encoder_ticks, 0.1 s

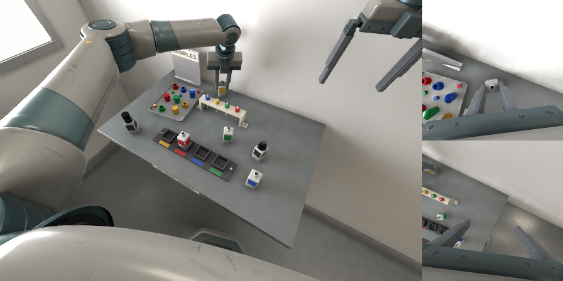R joints 120 42 -103 101 -67 93 -124, 583 -243 268, 0 0 -100, 0 -100 0, 128. L joints 90 21 -94 75 78 -80 68, 771 129 51, 23 6 -97, 23 -97 0, 33. Torso joints 671. Base. Camera 127 17 536, 56 14 -81, 25 -97 0
3412,2530,873,3194,1280,3108,643,128,3067,2292,977,2901,2933,1134,2826,33,671,0,0,2048

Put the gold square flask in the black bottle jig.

3412,2530,873,3194,1280,3108,643,128,3068,2292,978,2900,2934,1132,2825,0,671,0,0,2048
